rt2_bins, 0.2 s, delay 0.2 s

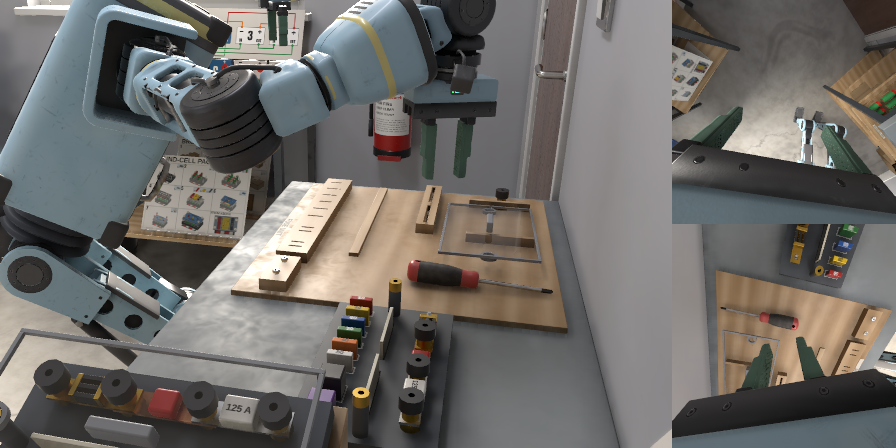R 428 -577 986, -2 -1 -100, -100 10 2, 34. L 419 370 1046, 0 0 -100, 0 -100 0, 110. Base. Camera 40 -1322 1255, 28 88 -39, 95 -30 0

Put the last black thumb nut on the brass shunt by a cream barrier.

0 128 128 128 128 128 128 176 128 128 128 128 128 128 0 130 131 128
